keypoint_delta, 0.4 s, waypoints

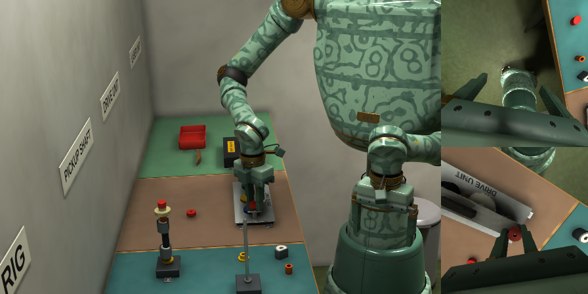R 54 747 1415, 1 100 0, 66 -1 -75, 27. L 324 683 1123, 0 100 0, -82 0 57, 110. Base. Camera 808, -2 38 93, 100 6 0

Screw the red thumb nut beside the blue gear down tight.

R497500501534500484462501515 L499500500 B500500500
